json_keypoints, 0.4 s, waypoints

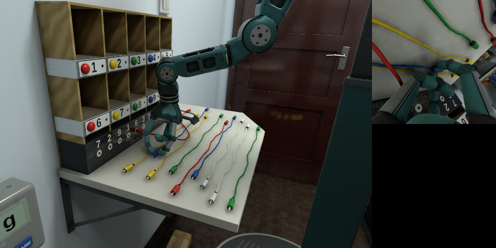R 342 279 11, -17 49 -86, -28 81 52, 27, tips 0 29 106, 15 9 151, -16 9 152. Base. Camera -150 751 353, 60 -72 -35, -76 -65 4
{"arm": {"points": [362.9, 221.1, 114.2, 349.0, 260.6, -0.6, 335.8, 298.3, 23.4], "thumb": [0.0, 29.0, 106.5], "index": [14.8, 8.5, 150.6], "middle": [-16.3, 9.4, 152.1]}, "base": [0.0, 0.0, 0.000]}

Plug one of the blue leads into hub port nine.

{"arm": {"points": [362.8, 221.0, 114.6, 346.6, 267.3, 4.1, 338.1, 291.6, 19.6], "thumb": [0.0, 29.1, 106.4], "index": [-6.4, -3.6, 137.8], "middle": [5.2, -2.9, 138.6]}}
